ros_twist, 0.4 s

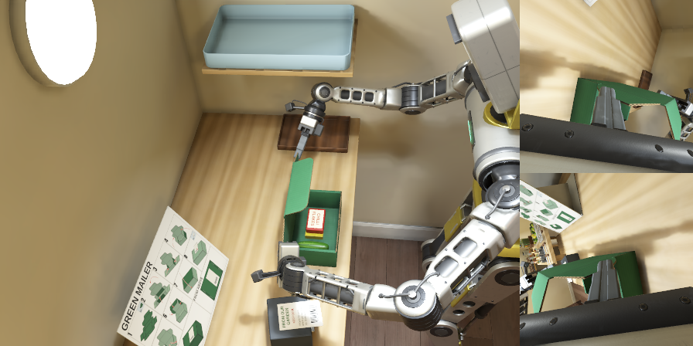R 563 -171 162, 33 69 -64, -1 -67 -74, 0. L 569 200 161, 30 -71 -64, -1 -67 74, 0. Base. Camera 374 1007 1421, 18 -65 -74, -98 -15 -11

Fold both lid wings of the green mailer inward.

right_twist: {linear: {x: -0.055, y: 0.010, z: -0.004}, angular: {x: 0.00, y: -0.02, z: 0.01}}
right_gripper: {position: 0.000}
left_twist: {linear: {x: -0.055, y: -0.007, z: -0.004}, angular: {x: 0.00, y: 0.00, z: 0.00}}
left_gripper: {position: 0.000}
cmd_vel: {linear: {x: 0.000, y: 0.000}, angular: {z: 0.000}}
